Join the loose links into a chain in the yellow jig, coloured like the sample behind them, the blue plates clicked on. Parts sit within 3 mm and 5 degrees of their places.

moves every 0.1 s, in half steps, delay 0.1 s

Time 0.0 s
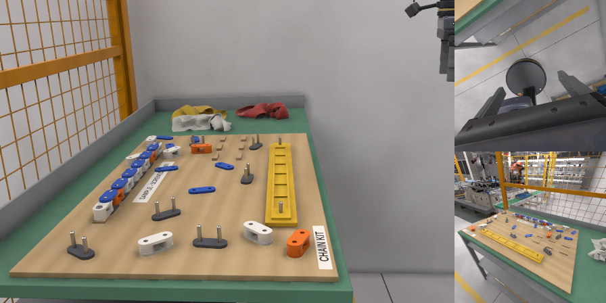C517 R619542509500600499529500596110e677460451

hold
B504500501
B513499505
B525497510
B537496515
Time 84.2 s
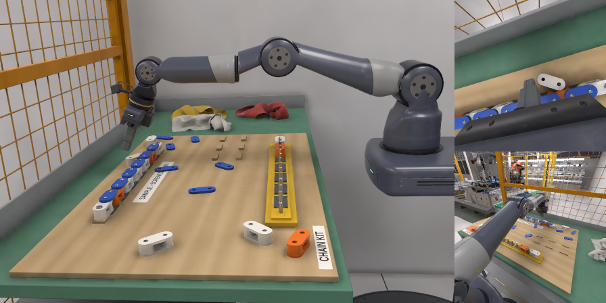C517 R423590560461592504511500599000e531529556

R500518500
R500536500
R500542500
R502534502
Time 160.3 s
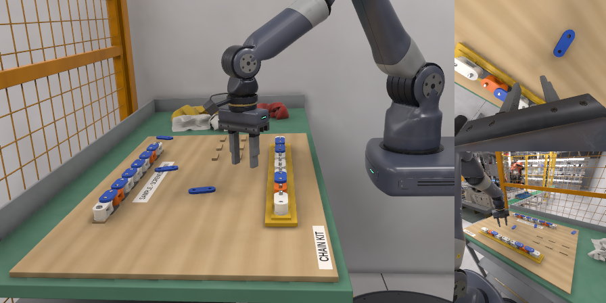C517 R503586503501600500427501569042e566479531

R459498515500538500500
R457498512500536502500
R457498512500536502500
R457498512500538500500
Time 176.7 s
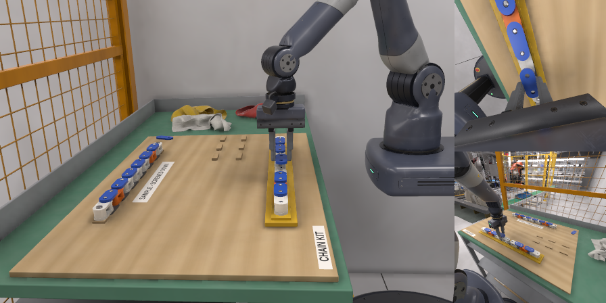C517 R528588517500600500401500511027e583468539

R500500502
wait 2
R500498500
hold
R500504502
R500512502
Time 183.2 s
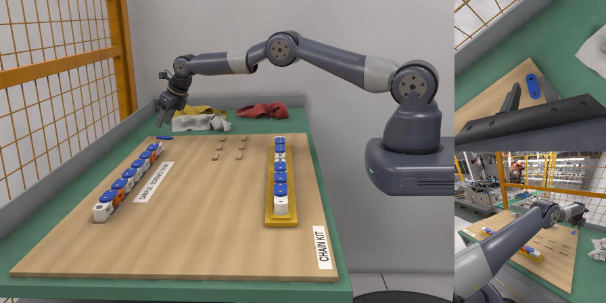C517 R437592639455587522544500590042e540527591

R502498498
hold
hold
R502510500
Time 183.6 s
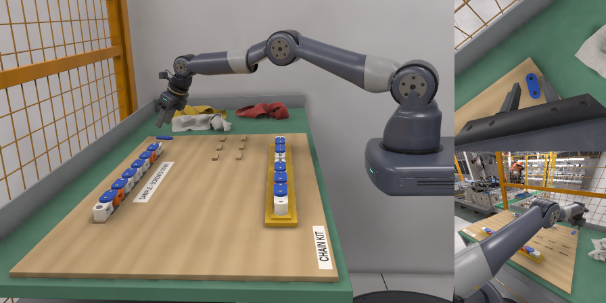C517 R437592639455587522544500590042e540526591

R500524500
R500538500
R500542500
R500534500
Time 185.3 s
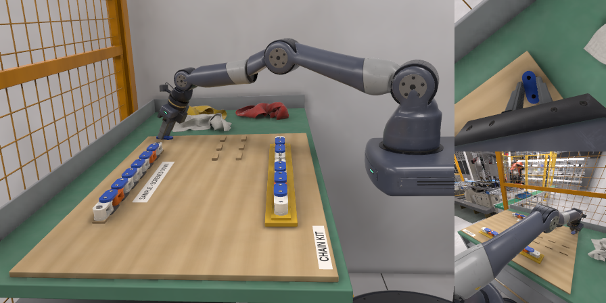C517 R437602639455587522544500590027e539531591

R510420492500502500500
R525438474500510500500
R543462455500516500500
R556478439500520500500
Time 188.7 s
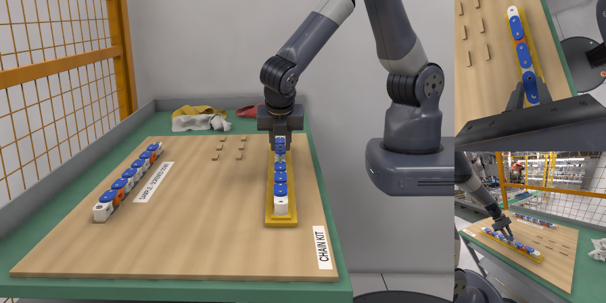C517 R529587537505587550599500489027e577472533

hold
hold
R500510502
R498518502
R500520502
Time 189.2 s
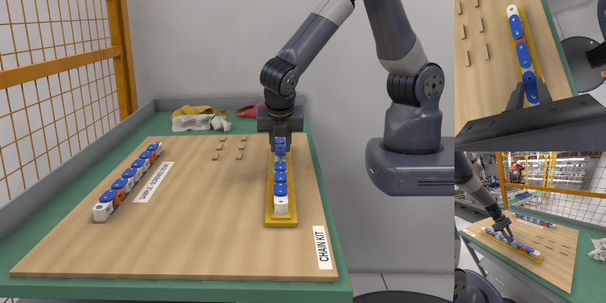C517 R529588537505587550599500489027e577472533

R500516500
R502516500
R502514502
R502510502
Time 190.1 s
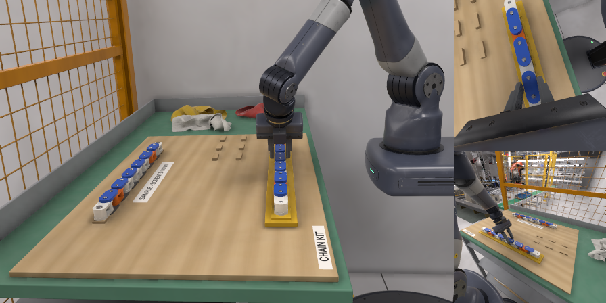C517 R529592537506587550599500489039e573475531

hold
hold
hold
R500480502
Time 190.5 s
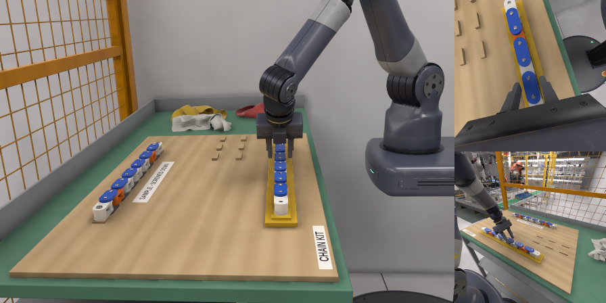C517 R529592537506587549599500489040e574474532

R502458502500500500540
R504436501498498502540
R504426499494494501540
R509430498486488501535
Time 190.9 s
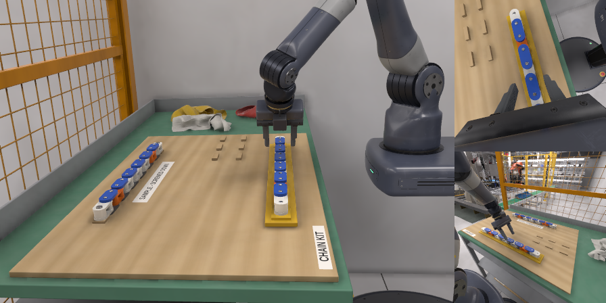C517 R529580537504588548600500492064e582469536

R511442498480482500500
R511452496476480500500
R511462494476480500500
R513466494476480498500
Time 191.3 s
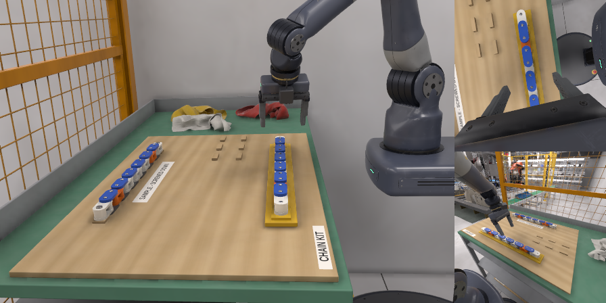C517 R531570536499594534600500504090e593464542

R513464494476480498500
R513464494476480498500
R513464494474480495500
R513466494477480494500
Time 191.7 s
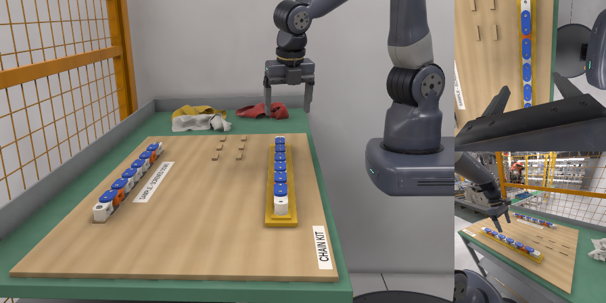C517 R534562534496599516598501519090e604461548

R513468494479480494500
R511474496483486495500
R506480499489490496500
R504490499494494497500
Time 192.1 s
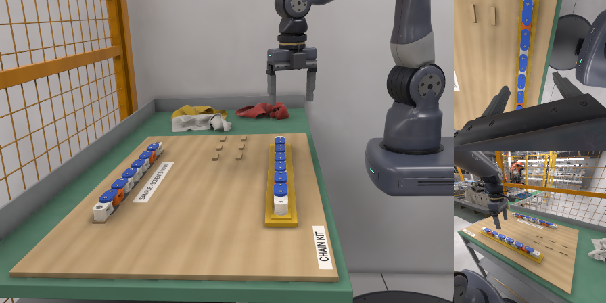C517 R536556533499600501595500531090e610460551

hold
hold
hold
hold
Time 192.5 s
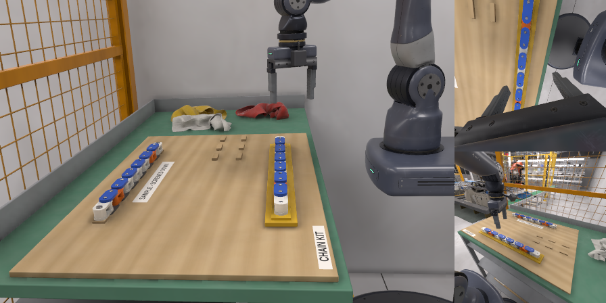C517 R536555533500600500595500533090e611460551

hold
hold
hold
hold
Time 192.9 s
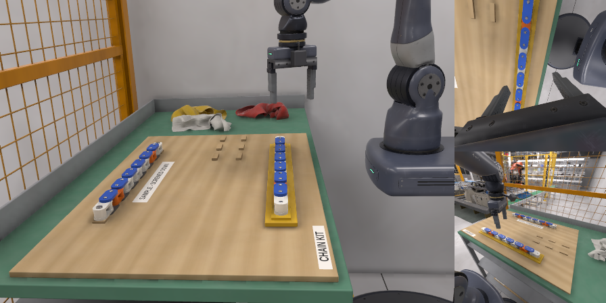C517 R536555533500600500595500533090e611460551

done
